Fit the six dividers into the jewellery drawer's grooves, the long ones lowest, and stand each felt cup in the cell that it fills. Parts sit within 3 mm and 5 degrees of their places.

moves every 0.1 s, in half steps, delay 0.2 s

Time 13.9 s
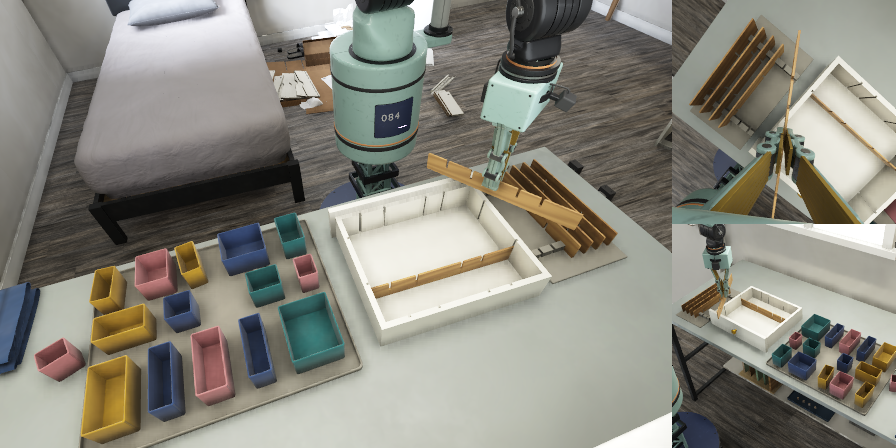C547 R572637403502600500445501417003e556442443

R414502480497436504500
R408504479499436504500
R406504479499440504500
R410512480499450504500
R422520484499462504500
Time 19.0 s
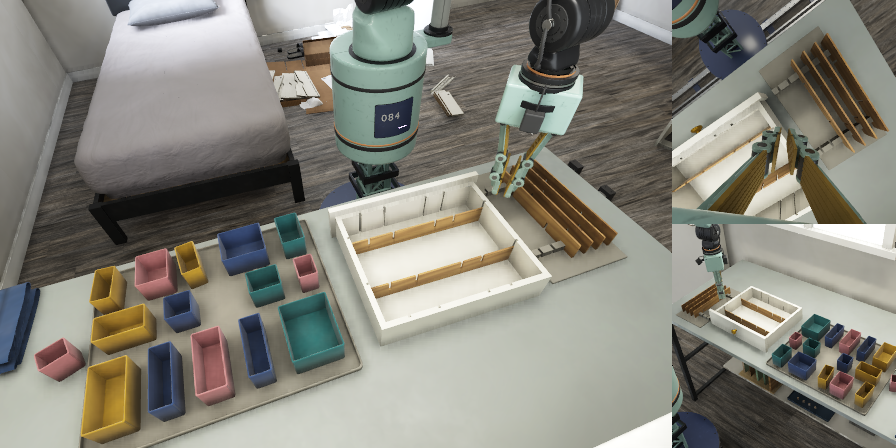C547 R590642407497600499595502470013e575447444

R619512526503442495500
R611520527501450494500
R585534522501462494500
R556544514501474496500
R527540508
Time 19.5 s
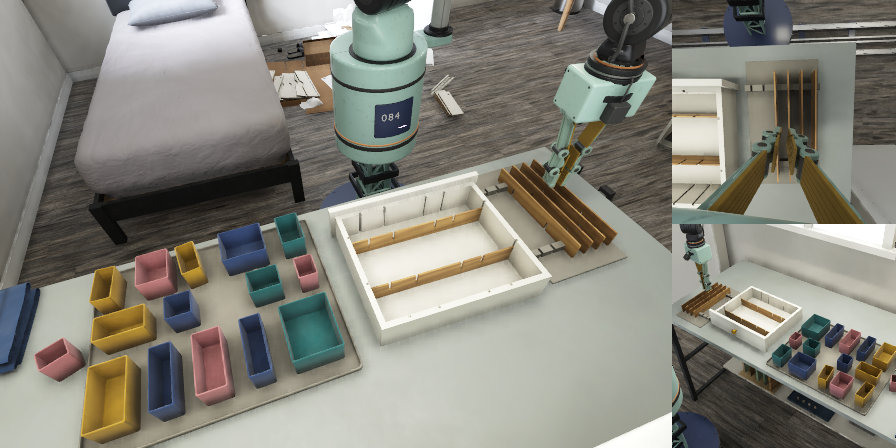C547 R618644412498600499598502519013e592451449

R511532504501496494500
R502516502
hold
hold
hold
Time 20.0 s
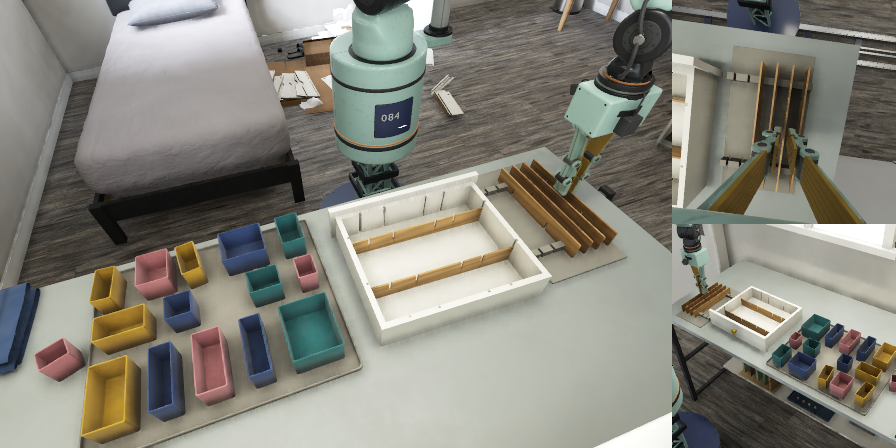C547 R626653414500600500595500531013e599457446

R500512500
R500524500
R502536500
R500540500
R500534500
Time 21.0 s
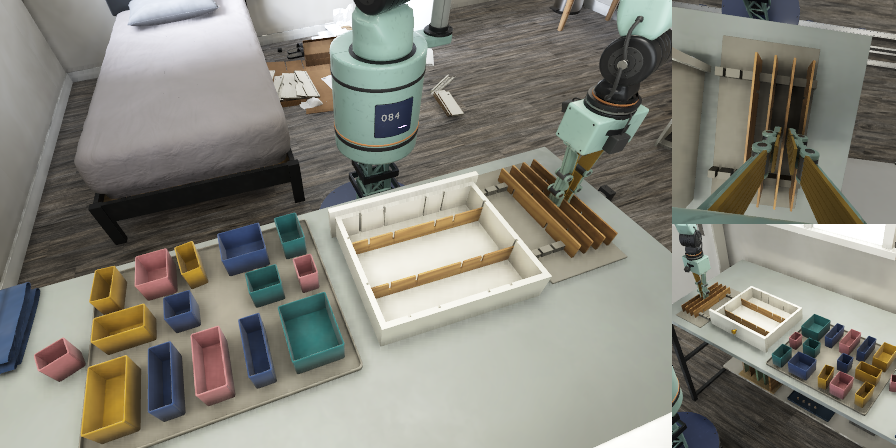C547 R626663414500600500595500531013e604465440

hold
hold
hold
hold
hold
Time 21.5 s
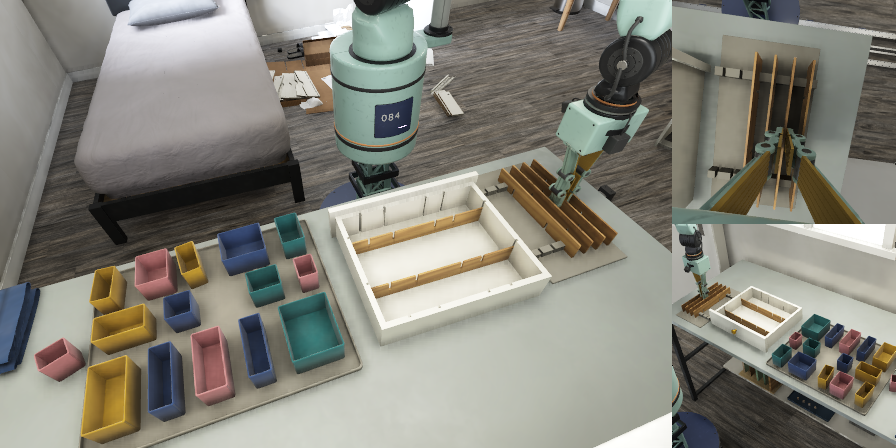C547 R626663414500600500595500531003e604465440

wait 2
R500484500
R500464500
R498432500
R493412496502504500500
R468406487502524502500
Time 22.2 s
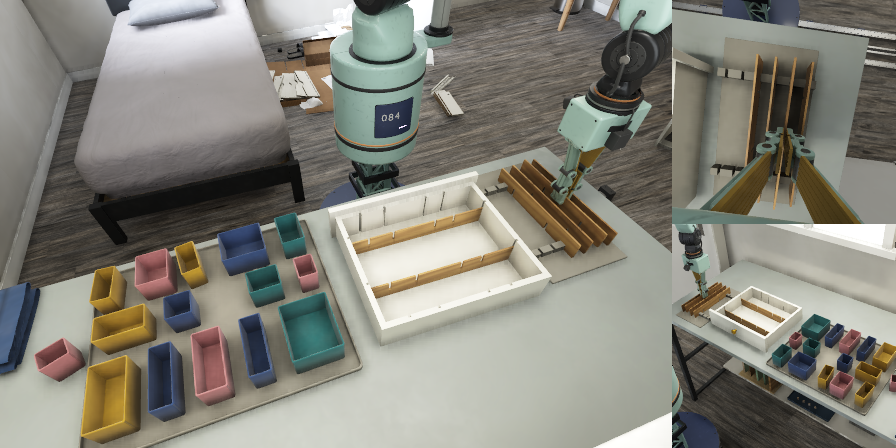C547 R626657414501600500595500531003e600459445

R446422473502548502500
R433450466502568500500
R430476465502576500500
R433494468500580502500
R439498471499580504500
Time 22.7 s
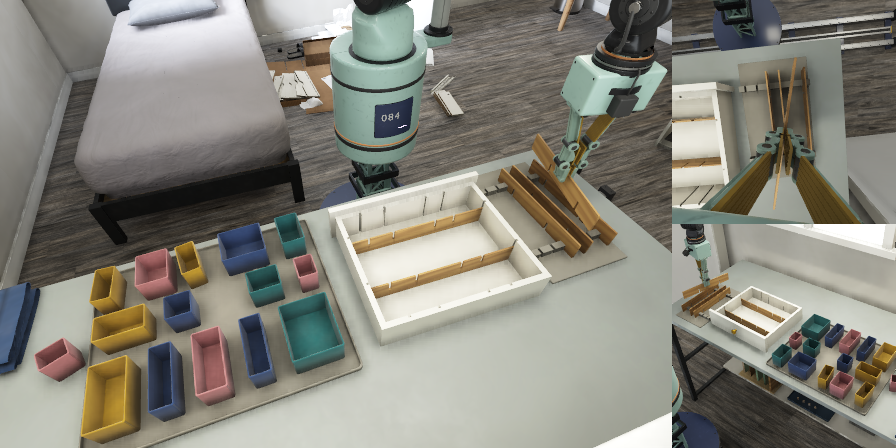C547 R616638410501600500600499499003e586447451

R442500474499580504500
R444502474499580504500
R446502475500580502500
R448500475500580502500
R448500475500580502500
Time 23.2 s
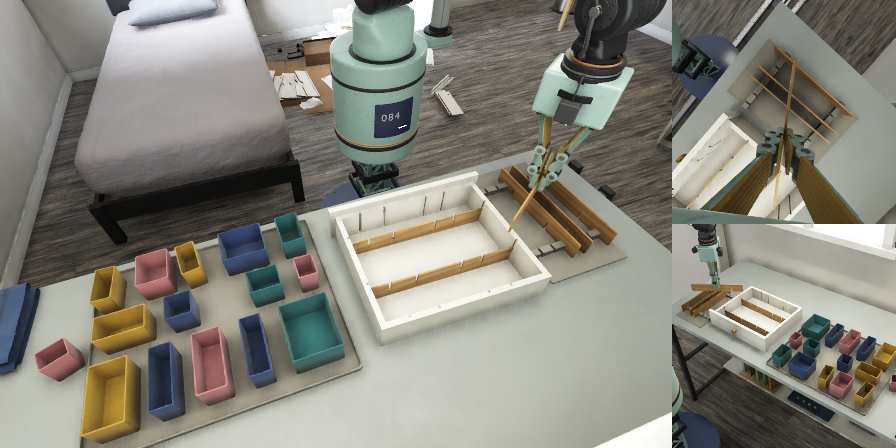C547 R599637402501600500572499431003e575446446

R450500475500578502500
R448500475500578502500
R448500475499580504500
R448500475499580504500
R446500475500578502500
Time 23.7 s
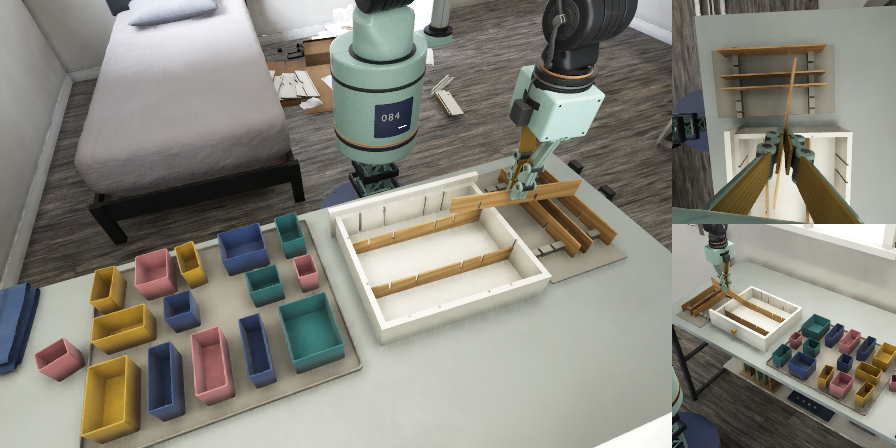C547 R585637395501600500505500400003e565446441

R442500474500578502500
R441500471500580502500
R437502469500580502500
R431506467500578502500
R431512467500568502500
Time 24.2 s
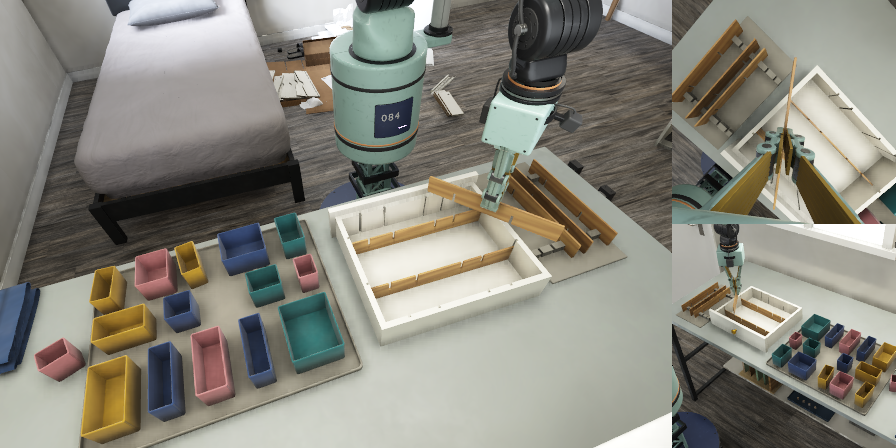C547 R570637388501600500435501424003e555446437

R439518471499554504500
R461524482499530504500
R485526493
R498516500497500504500
hold
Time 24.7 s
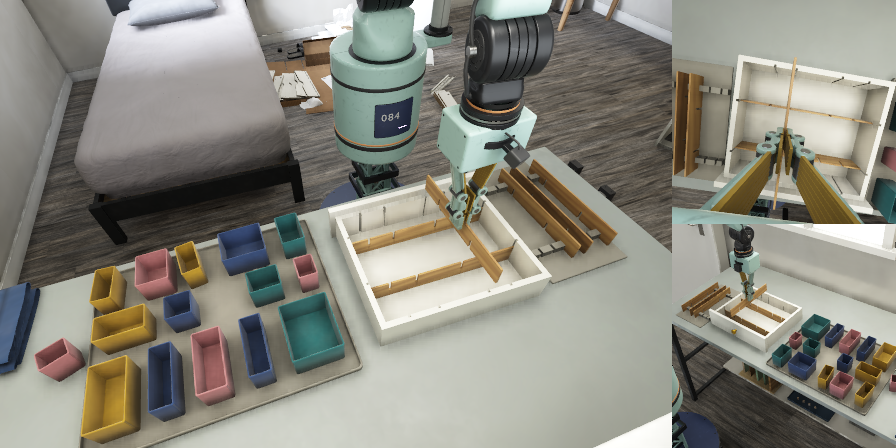C547 R554642381501600501405501470003e545451429

hold
hold
R500506498500502498500
R500510498500504500500
R500514498500504500500
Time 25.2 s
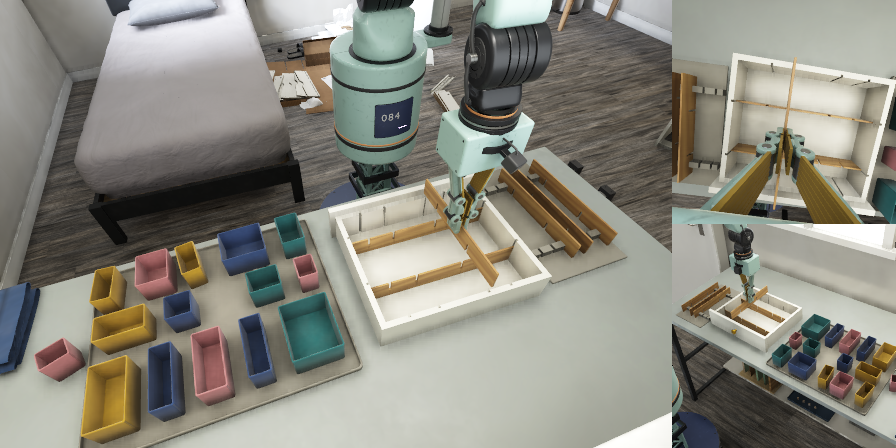C547 R554643381500600500405500470003e546451428

R502512500
R500512500
R500512500
hold
hold
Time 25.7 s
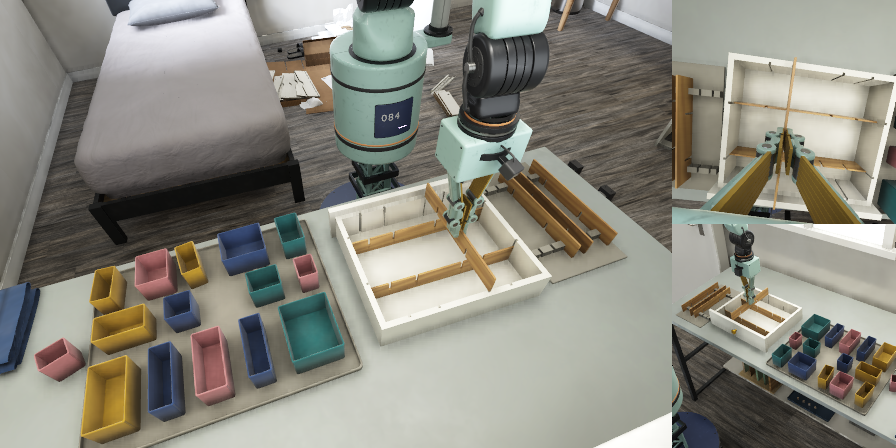C547 R554646381500600500404500472003e546453426

hold
hold
R500514500
R500528500
R500542500
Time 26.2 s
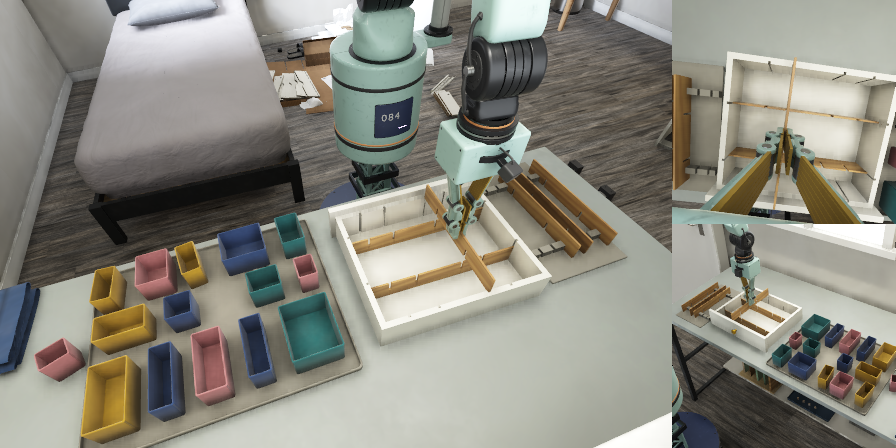C547 R554647381500600500404500472003e546454425

R500544500
R500546500
R500542500
R500532500
R500522500498500500510
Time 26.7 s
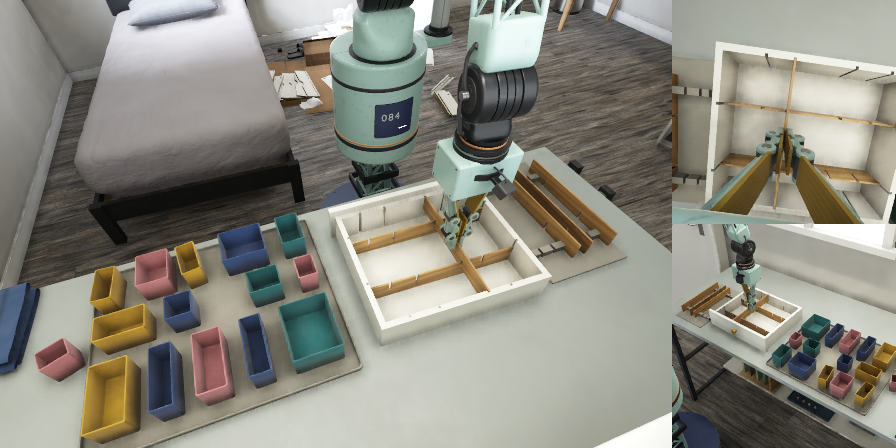C547 R554658381500600501404500472003e547461418

R500510502498500500507
R500502500
R500502500500500500500
hold
hold
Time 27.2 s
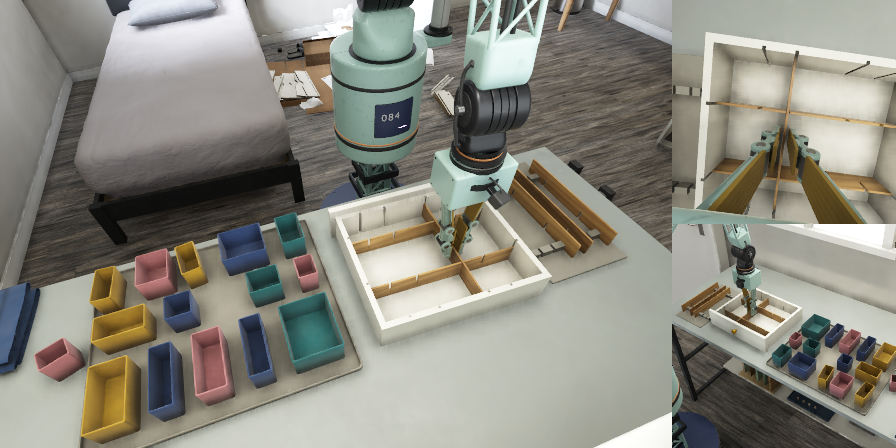C547 R554663381500600500404500472013e548465414

R500498500
hold
hold
hold
hold
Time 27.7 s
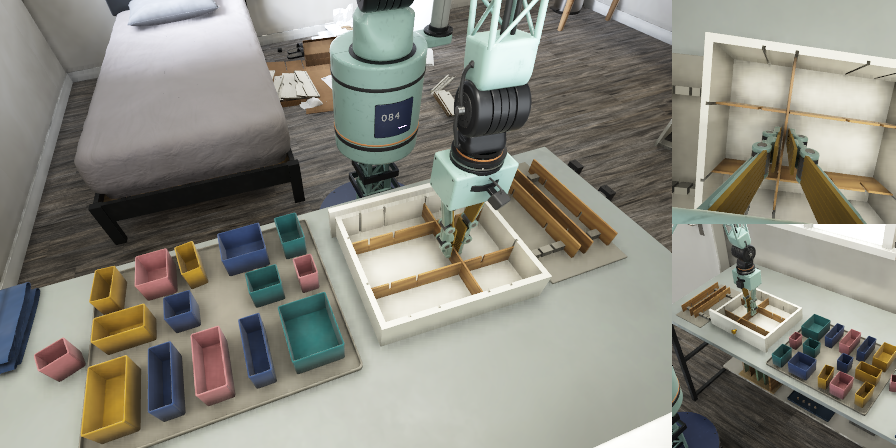C547 R554663381500600500404500472013e548465414

hold
hold
R500486500
R500466500
R502434500
R509414504
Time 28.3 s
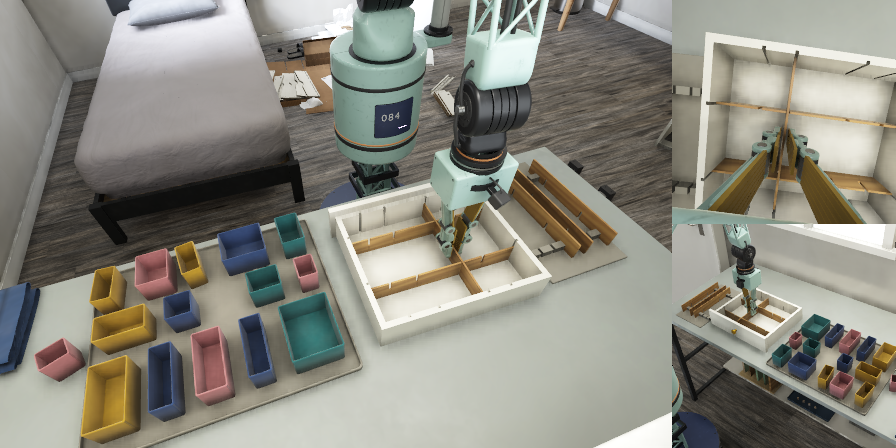C547 R554661381500600500404500472013e548462416

R547420522
R586446540
R610474551
R613490554502498500500
R617500555
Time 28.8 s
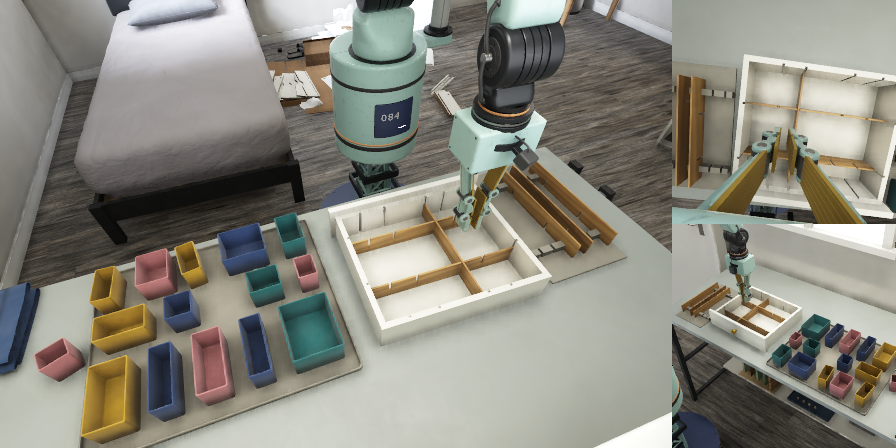C547 R563644385500600499404500472013e552450431

R617502555
R617500557503498496500
R617502555
R617502555503498496500
R617502557
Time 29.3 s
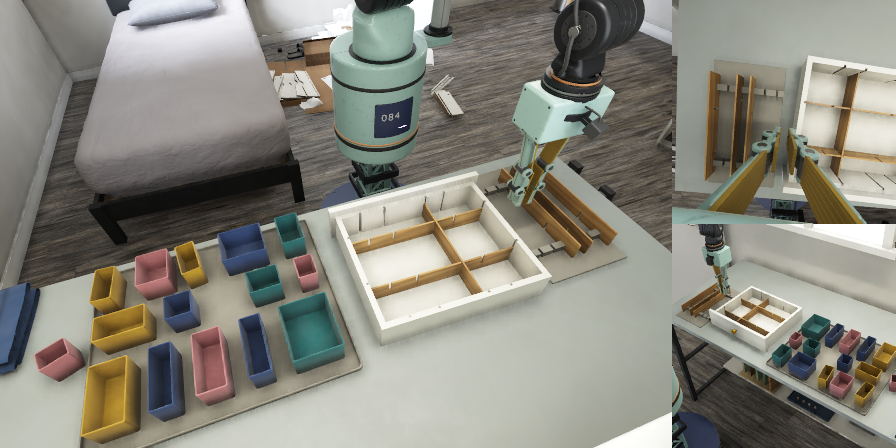C547 R594642399498600499404498471013e574449441

R617508557503498495500
R612518554
R588534540503498496500
R561544529
R533544517
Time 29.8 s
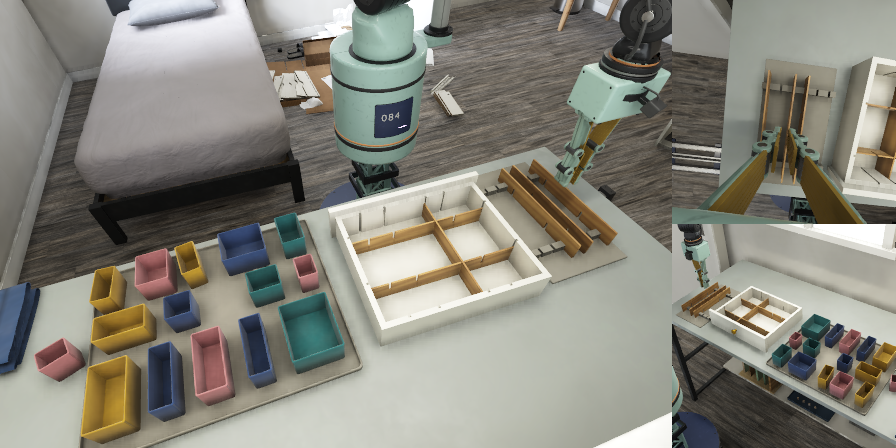C547 R625644413498600499405498470013e595451451

R513534507
R504518503
hold
hold
hold
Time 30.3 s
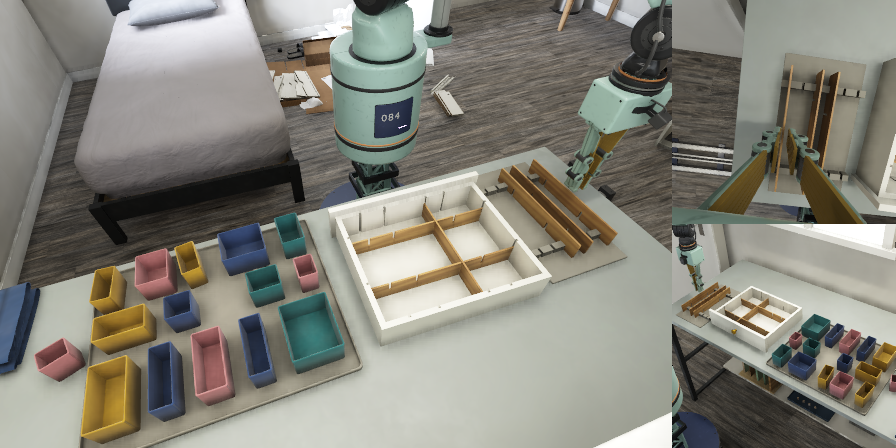C547 R633653417499600500405499469013e604458449

R500512500
R500522500
R500536500
R500542502
R500536500
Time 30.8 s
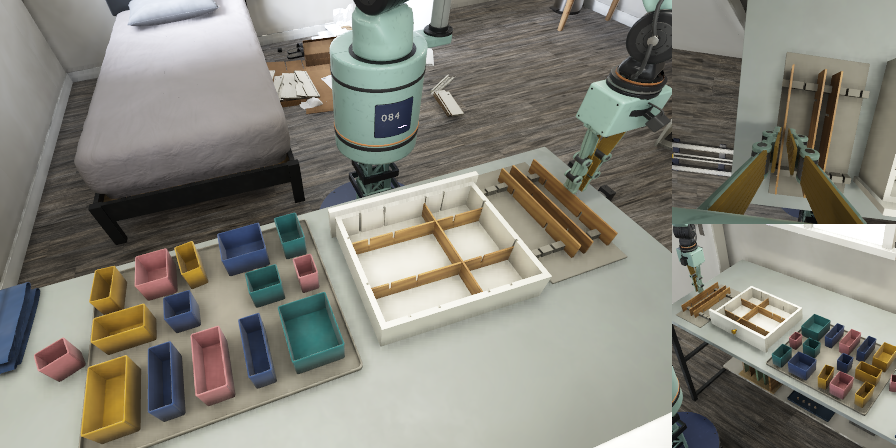C547 R633655417500600500405500469013e605460448

R500522500
R500510500
hold
hold
R500498500500500500487
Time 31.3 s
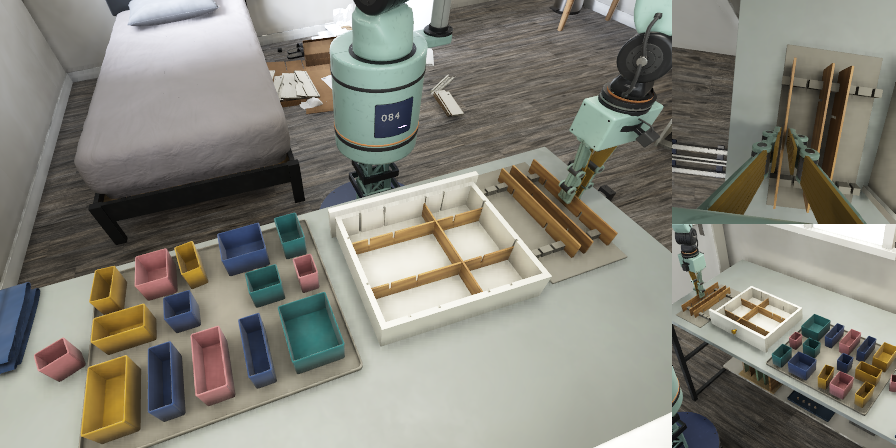C547 R633663417499600500405500469013e609466443

hold
hold
hold
hold
hold
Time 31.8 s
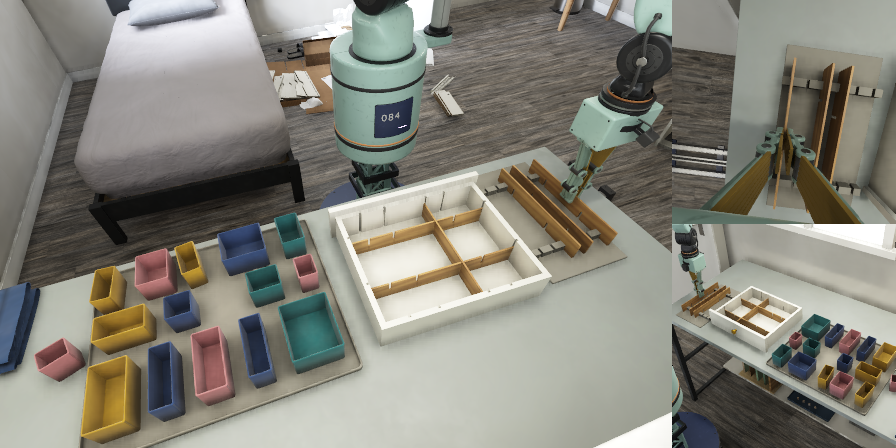C547 R633663417499600500405500469003e609466443

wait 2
R500484500
R500464500
R496430499
R489408496500500500500
R461404482
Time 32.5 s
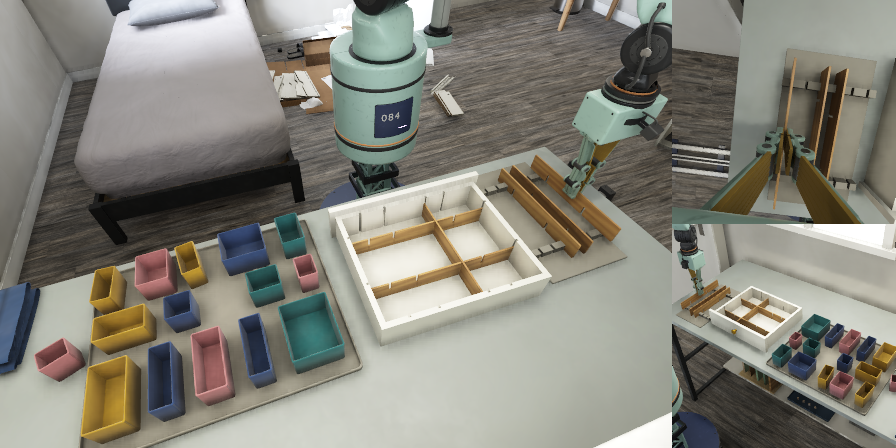C547 R633655417500600500405500469003e605460448

R430420465
R402452449
R389478445
R384498439
R381502443
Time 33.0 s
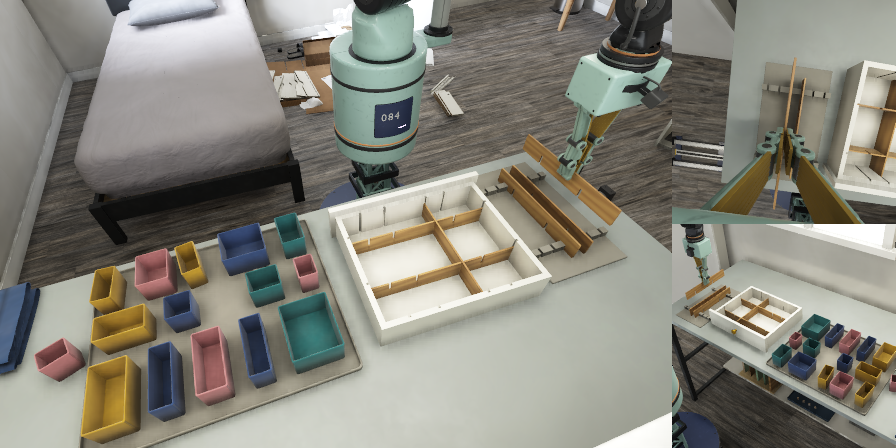C547 R617637409502600500405502469003e588447452

R381502443
R381502441
R381502441
R387506444
R401514453
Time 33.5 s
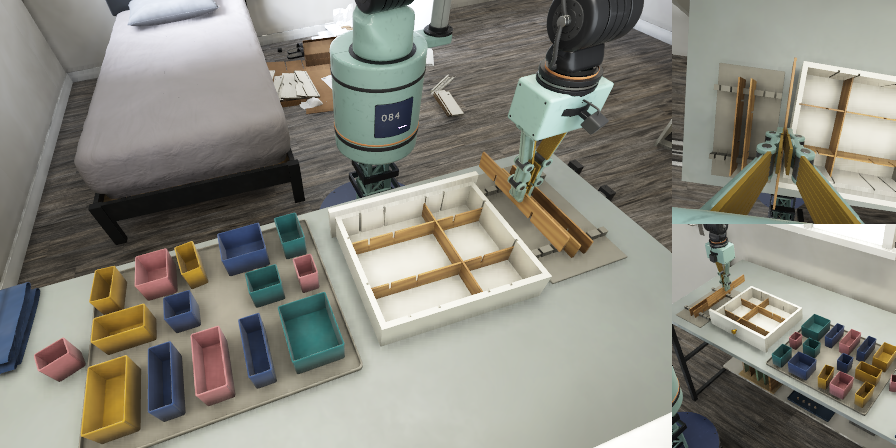C547 R585637394502600501405502469003e567446441

R424522464
R455528479
R484528491
R496518497
R500508500
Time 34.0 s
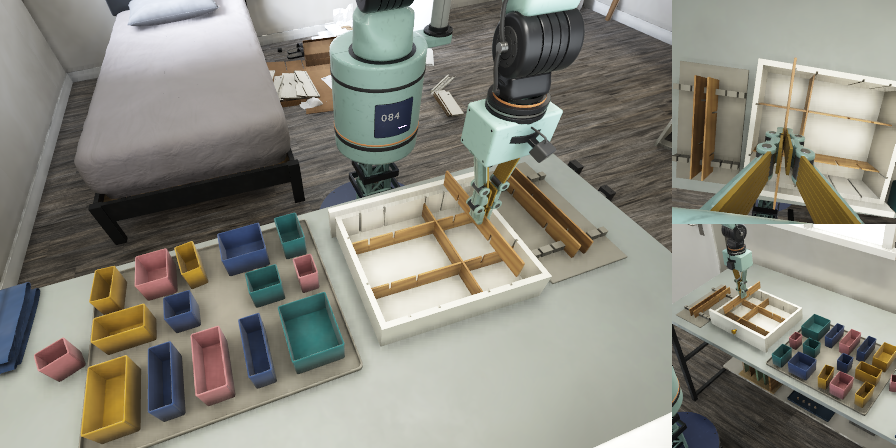C547 R565641384501600501405501469003e552449432

hold
hold
R500506498500504500500
R500510498500506500500
R500512498
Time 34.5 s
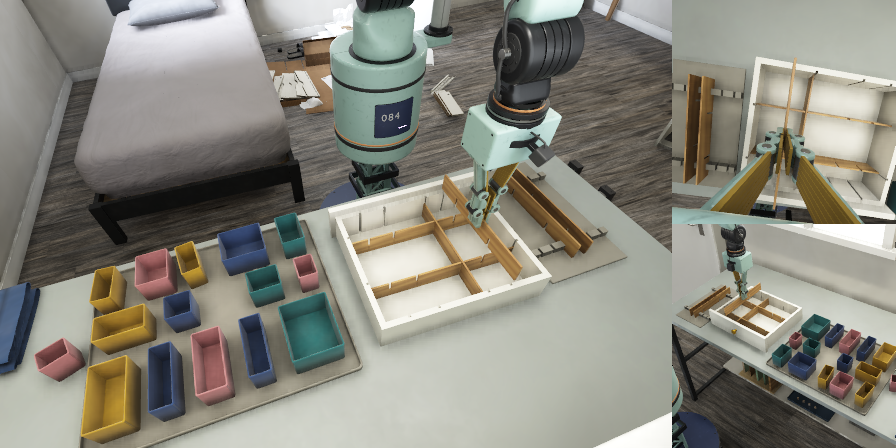C547 R565643384500600500405500470003e554451430

R500512500
R500512500
R500512500
R500508502
hold
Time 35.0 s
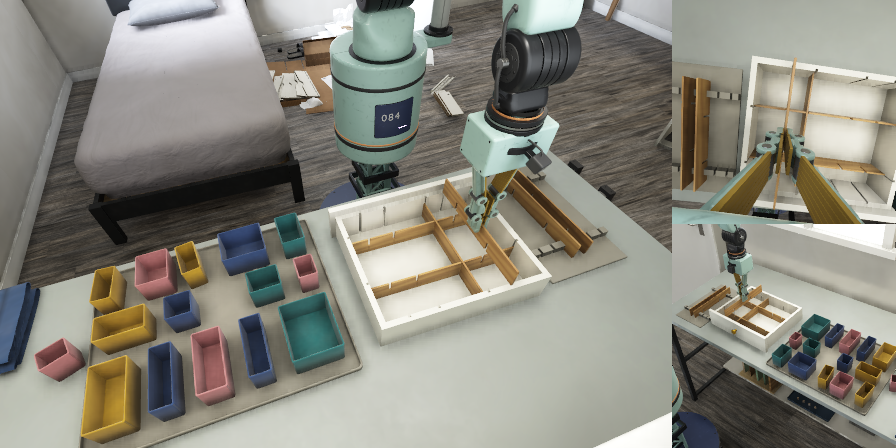C547 R565647384500600500404500472003e554453428

hold
hold
R500512500
R500526500
R500540498
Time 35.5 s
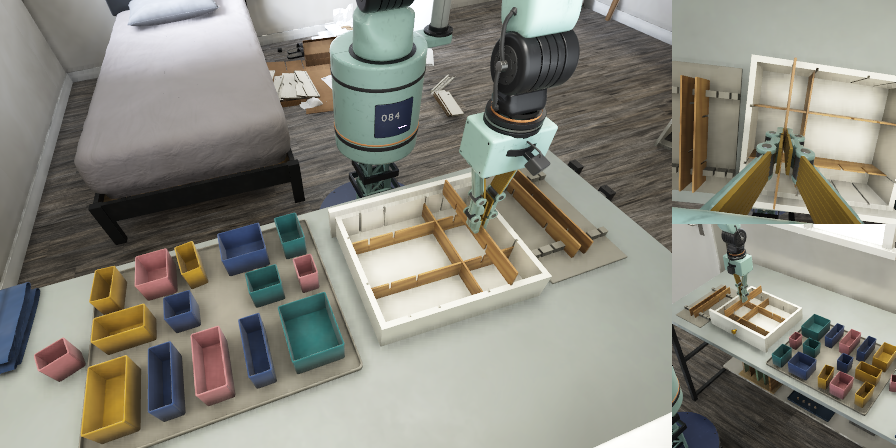C547 R565647384500600500404500472003e554453427

R500546500
R500548500
R500540500
R500530500
R500520500500500500510
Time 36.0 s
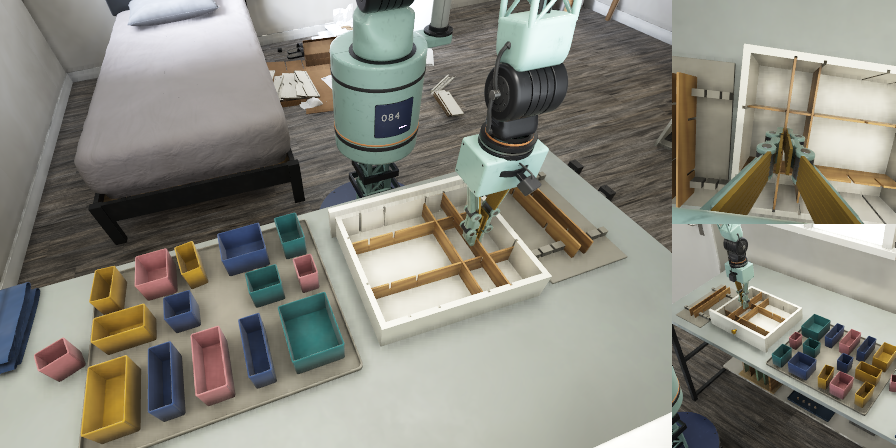C547 R565659384500600501404500472003e556461420

R500510502500500500507
hold
R500500500
hold
hold
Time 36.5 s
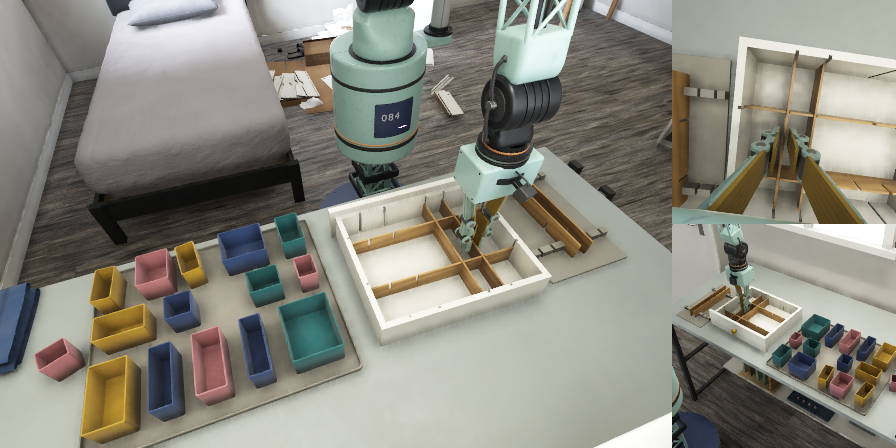C547 R565662384500600500404500472014e557465416

hold
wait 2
R500488500
R500470500
R500442500
R507424504
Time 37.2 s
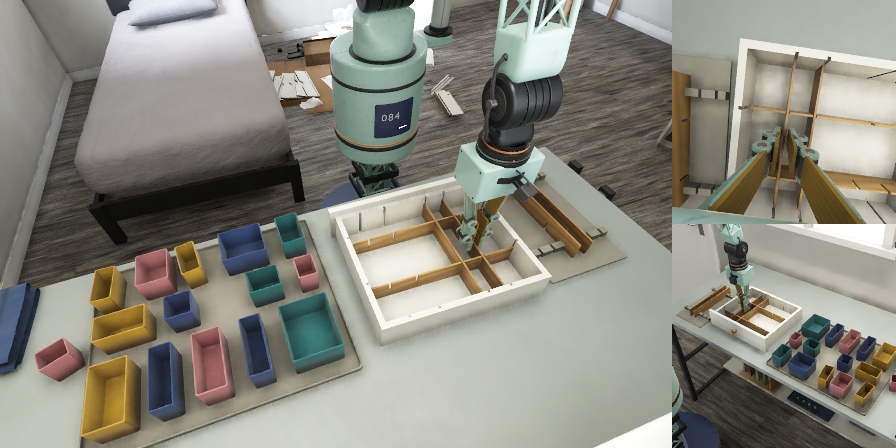C547 R565660384500600500404500472013e557462418

R535422519
R566438538
R588464551500498500500
R599486557
R602498558502498498500
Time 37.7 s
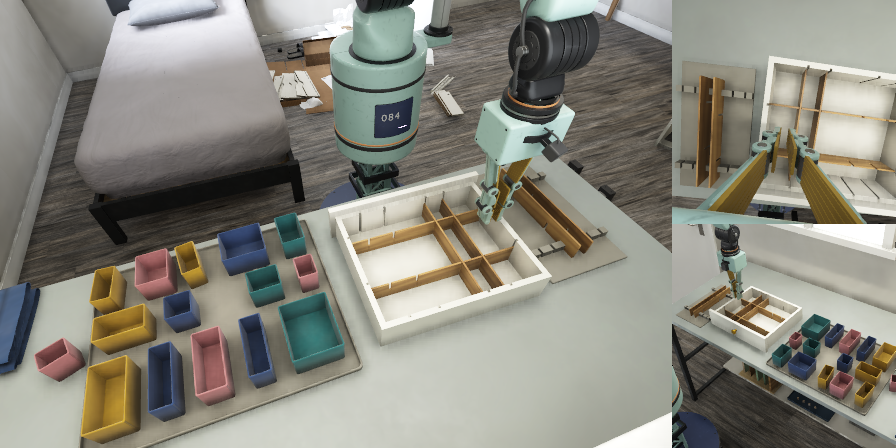C547 R575643389500600499404499472013e559451432

R602502560
R600510559503498496500
R595522554503498496500
R571534541503498496500
R545542528
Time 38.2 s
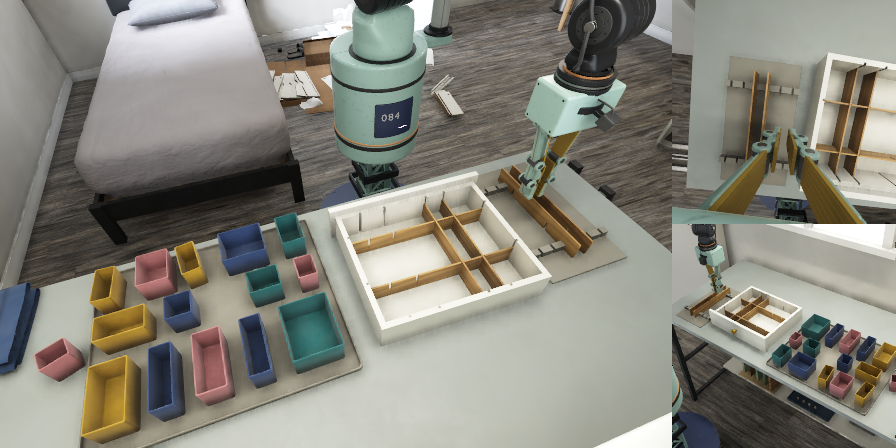C547 R602643405499600499405498470013e578449443

R522540515
R509532506
R502516500
hold
hold
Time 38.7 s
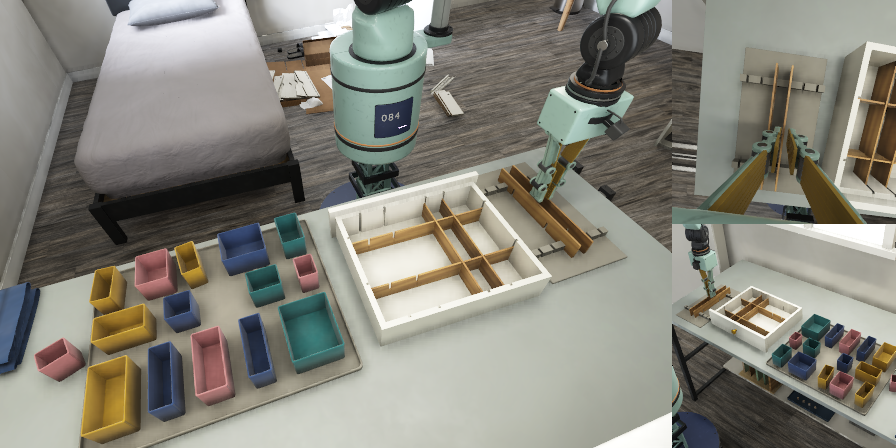C547 R610653409500600500405500469013e590456440

R500510500
R500524500
R500536500
R500542500
R502534500
